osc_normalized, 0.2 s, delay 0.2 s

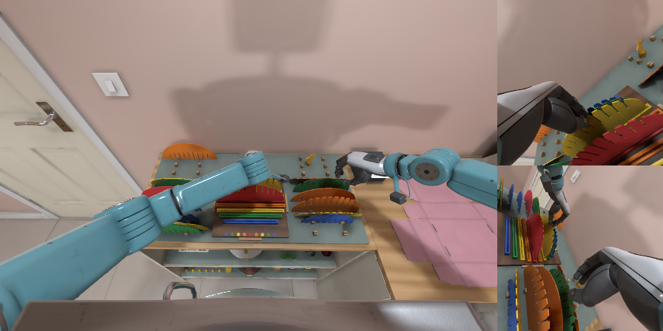R 450 -297 216, 11 9 -99, 77 63 14, 20, tips 15 30 124, 21 65 126, 4 64 125. L 508 -15 156, 7 5 -100, -100 -4 -7, 0, tips 15 -41 124, 21 -53 126, 4 -54 125. Base. Head 0 52. Camera 100 0 726, 61 0 -79, 0 -100 0

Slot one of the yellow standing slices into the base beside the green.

[0.000, 0.000, 0.000, 0.000, 0.000, 0.000, 0.59, 0.000, 0.000, 0.000, 0.000, 0.000, 0.000, 0.000, 0.000, 0.000, 0.003, 0.006, -0.015, -0.014, -0.001, 0.000, 1.00, 0.000, 0.000, 0.000, 0.000, 0.000, 0.000, 0.000, 0.000, 0.000, 0.000, 0.000, 0.000, 0.000, 0.000]
